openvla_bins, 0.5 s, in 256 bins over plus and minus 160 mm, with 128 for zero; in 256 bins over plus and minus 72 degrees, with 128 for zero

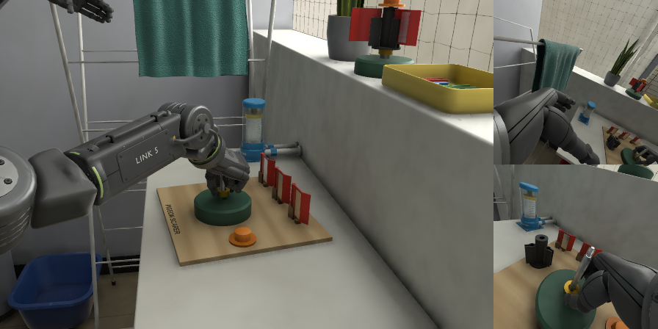R -44 47 827, -18 73 66, 90 -15 41, 11, tips 13 23 104, 13 56 105, 5 38 53, -8 35 47, -18 35 43. L -362 -356 1016, 62 70 -35, -66 22 -72, 81, tips 13 10 103, 18 -89 104, 3 -89 105, -11 -90 102, -24 -88 86. Base. Camera 1257, 1 -93 -37

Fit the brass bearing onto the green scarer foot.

129 118 121 128 128 128 50 128 115 131 127 141 131 128 128 128 128 128 128 128 128 128 128 128 128 128 128 128 255 128 128 128 128 128 128 128 128 128 128 128 128 128 128 128 128 128 128
